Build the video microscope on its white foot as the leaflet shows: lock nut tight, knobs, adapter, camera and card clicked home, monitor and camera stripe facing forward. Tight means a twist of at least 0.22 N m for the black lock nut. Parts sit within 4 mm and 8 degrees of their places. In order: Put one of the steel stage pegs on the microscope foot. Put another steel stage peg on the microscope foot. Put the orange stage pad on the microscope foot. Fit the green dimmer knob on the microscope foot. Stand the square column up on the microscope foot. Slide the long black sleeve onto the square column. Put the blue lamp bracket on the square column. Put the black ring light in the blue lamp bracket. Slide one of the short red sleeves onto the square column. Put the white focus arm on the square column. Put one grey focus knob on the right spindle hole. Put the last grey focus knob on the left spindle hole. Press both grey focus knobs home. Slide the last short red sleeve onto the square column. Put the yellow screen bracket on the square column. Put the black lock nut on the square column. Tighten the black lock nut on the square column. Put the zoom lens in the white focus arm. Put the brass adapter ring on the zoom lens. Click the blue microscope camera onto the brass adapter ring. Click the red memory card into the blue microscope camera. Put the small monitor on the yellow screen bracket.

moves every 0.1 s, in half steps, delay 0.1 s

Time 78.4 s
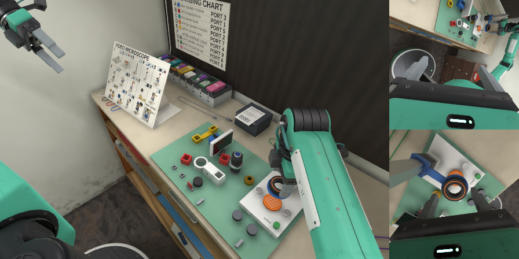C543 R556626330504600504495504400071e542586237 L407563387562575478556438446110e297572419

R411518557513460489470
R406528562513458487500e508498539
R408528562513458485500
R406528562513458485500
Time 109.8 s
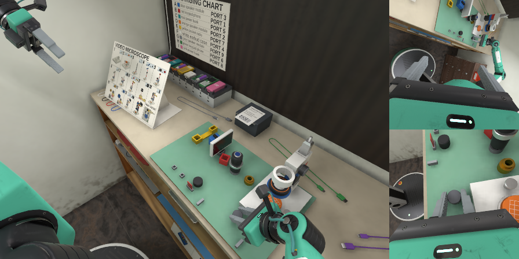C543 R529655320455571555577500564028e526594204 L406563387562575478556438446110e298572419

R498472498
R499460506493502491500
R500458518481508476500
R502458538472512459500
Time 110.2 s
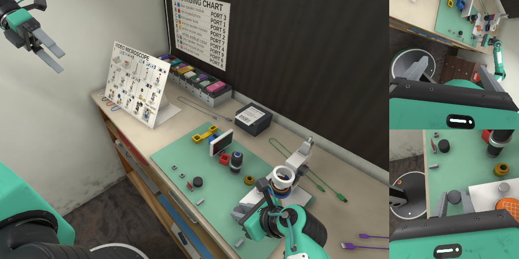C543 R529649322460575552578498563028e526594204 L407563386562575478556438446110e298572419

R506458558464516445500
R511454569462520440500
R517452573461522438500
R531450567459520438500e553426667
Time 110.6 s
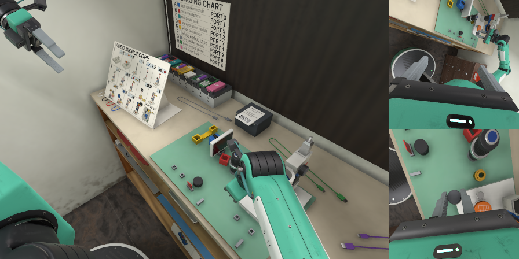C543 R531640335500595531582482555028e536587221 L407563387562575478556438446110e298572419

R548446557457520436500e534416671
R565442544459520436500
R579440530459520436500
R582446514460520442500
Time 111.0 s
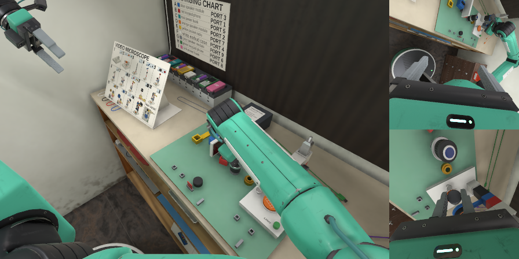C543 R543628347547588498576461552028e544571256 L406563387562575478556438446110e298572419

R575454502465518449500
R558464494474512460500e488472560
R543476486481510472500
R524488483488506483500
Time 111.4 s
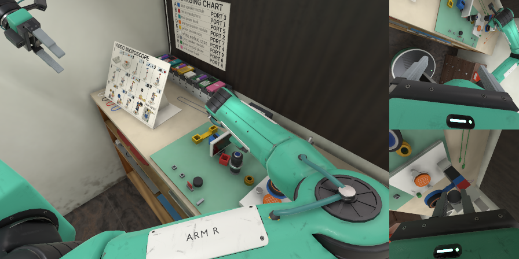C543 R558619348572563472566448554028e542563274 L406563387562575478556438446110e298572419

hold
R502500496
R500500498498500500500
hold
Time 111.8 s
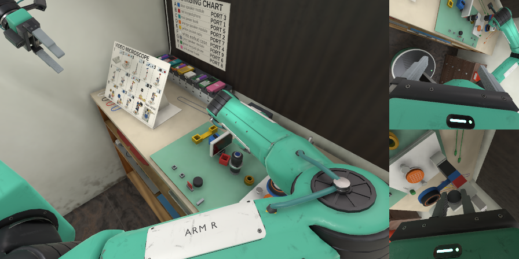C543 R560618346575559469565447555028e542562276 L406563387562575478556438446110e298572419

hold
R500498496
hold
R502498496
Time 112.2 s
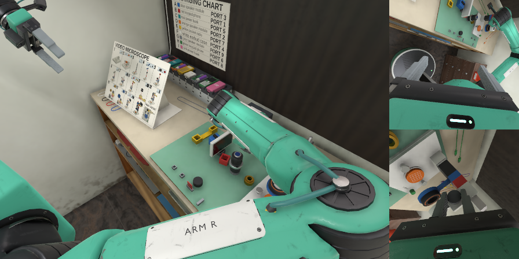C543 R560618346575559469565447555028e542562276 L406563387562575478556438446110e298572419

R502498496
hold
hold
R501498494
R503500492502500502500
